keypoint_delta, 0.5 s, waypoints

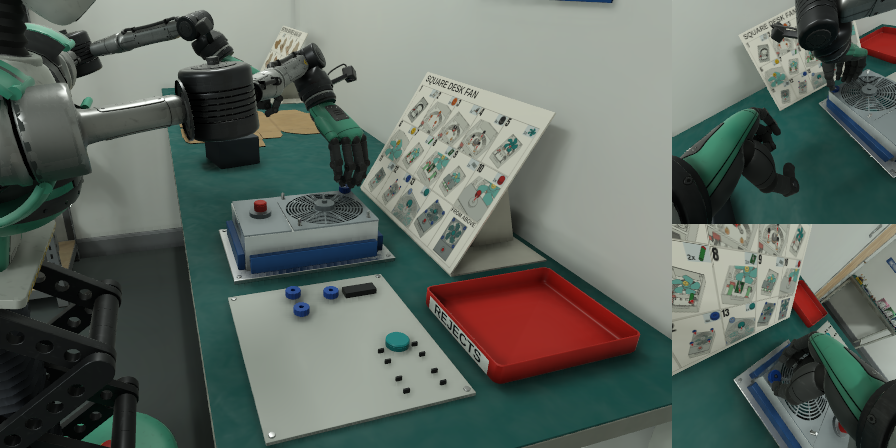R 24 330 945, 0 100 1, 68 1 -74, 32, tips 15 27 125, 21 75 126, 4 74 127, -13 67 122, -28 69 109. L -171 262 1101, 6 95 -30, -98 0 -22, 31, tips 16 -15 107, 16 -78 107, 6 -43 74, -10 -40 66, -22 -39 59. Base. Camera 433, 1 42 91, 100 -2 0

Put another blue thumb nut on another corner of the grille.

R500499501504500494494500505i500492499m500494498r500500500l500500500 L500501500504499502495499500t499500500i500500500m500500500r500500500l500500500 B500500500
